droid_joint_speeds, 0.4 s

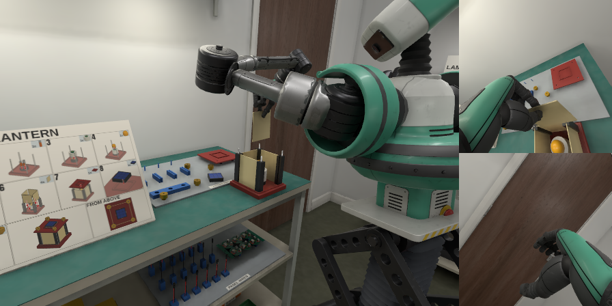R joints 67 95 -47 120 -133 35 -128, 567 -381 331, 64 -1 -77, 77 0 64, 71, tips 15 4 125, 21 90 125, 4 90 125, -12 90 122, -27 91 109. L joints 119 46 -90 125 67 -106 105, 469 147 267, 11 3 -99, -83 -55 -11, 0, tips 15 -42 123, 18 -53 125, 6 -45 63, -10 -43 56, -22 -42 51. Torso joints 224. Base. Camera -353 649 416, 87 -40 -30, -40 -91 4

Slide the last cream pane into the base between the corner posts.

[0.00, 0.00, 0.00, 0.00, -0.01, 0.00, 0.00, 0.26, 0.000, 0.000, 0.000, 0.000, 0.000, 0.000, 0.000, 0.000, 0.000, 0.000, 0.000, 0.000, 0.000, 0.000, 0.000, -0.01, -0.17, 0.04, 0.03, 0.00, 0.06, 0.00, 1.00, 0.000, 0.000, 0.000, 0.000, 0.000, 0.000, 0.000, 0.000, 0.000, 0.000, 0.000, 0.000, 0.000, 0.000, 0.000, 0.002, 0.000, 0.000, 0.000]
